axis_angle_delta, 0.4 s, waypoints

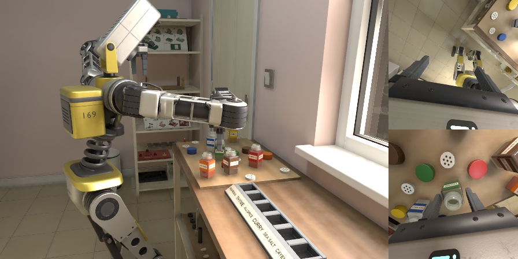R 420 -189 79, 0 0 -100, -70 -72 0, 58. L 280 259 360, 0 0 -100, 0 -100 0, 110. Base. Camera -340 -1083 452, 56 79 -25, 82 -58 0

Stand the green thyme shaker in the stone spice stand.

right position: 0.0 0.0 -1.2; rotation: 0.97 0.20 0.14 0.1
left position: 0.0 0.0 0.0
base: 0.0 0.0 0.0
